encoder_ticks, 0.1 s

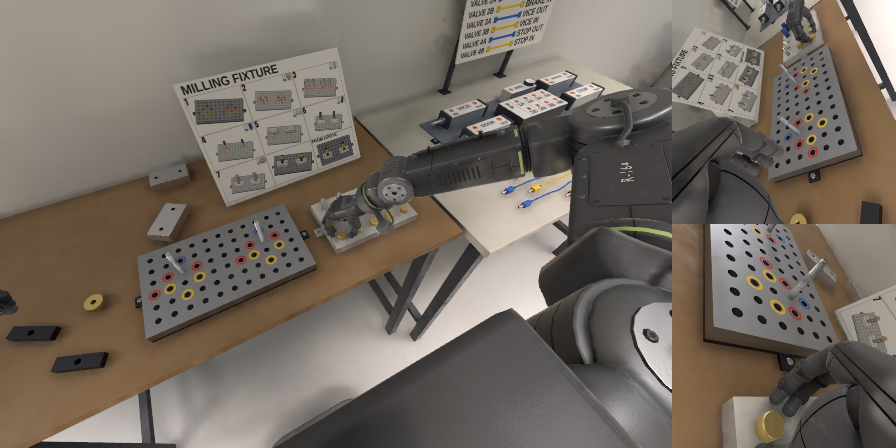R joints 92 64 -125 110 81 -22 -4, 465 -224 39, 0 0 -100, 63 77 0, 29, tips 12 19 104, 20 60 106, 5 60 105, -8 34 56, -18 33 50. L joints 105 87 -105 109 118 -64 -49, 429 337 210, 0 0 -100, -42 91 0, 81, tips 13 10 103, 18 -89 104, 3 -90 105, -11 -90 102, -24 -88 86. Torso joints 769. Base. Camera 120 -33 582, 55 -28 -79, -45 -89 0
3099,2777,631,3302,2973,1794,2004,29,12,19,104,20,60,106,5,60,105,-8,34,56,-18,33,50,3247,3033,858,3293,3387,1322,1493,81,13,10,103,18,-89,104,3,-90,105,-11,-90,102,-24,-88,86,769,0,0,2048

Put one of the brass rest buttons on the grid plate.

3088,2770,631,3295,2964,1804,2010,29,12,18,105,20,60,106,5,60,105,-9,34,55,-18,33,51,3247,3033,858,3293,3387,1322,1493,81,13,10,103,18,-89,104,3,-90,105,-11,-90,102,-24,-88,86,769,0,0,2048
